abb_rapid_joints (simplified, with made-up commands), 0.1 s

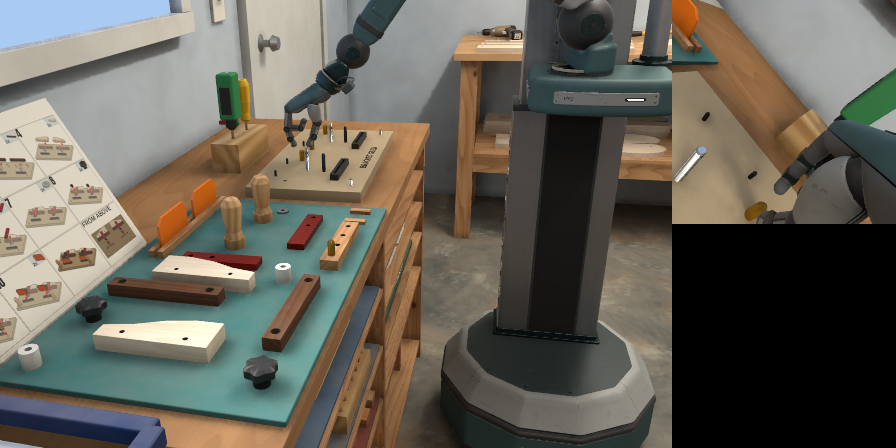R joints 79 44 100 -4 -1, 193 -612 870, 0 -6 -100, 20 -98 6, 10, tips 15 29 124, 15 65 126, 6 43 72. Torso joints 636. Base. Camera 1604 -180 1284, -89 -22 -39, -23 97 -3
MoveAbsJ [79.1,44.1,99.9,-4.2,-1.1], v10, fine, tool0;
g_MoveTo 9.9;
Set_thumb [15.2,29.2,124.1];
Set_index [15.1,64.8,125.6];
Set_middle [6.5,43.2,72.3];
Set_torso [636.2];
Set_base [0.0,0.0,0.0];

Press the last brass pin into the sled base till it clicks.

MoveAbsJ [79.1,44.1,100.0,-4.2,-1.1], v10, fine, tool0;
g_MoveTo 9.7;
Set_thumb [15.1,29.2,124.1];
Set_index [15.5,64.9,124.9];
Set_middle [6.5,43.3,74.0];
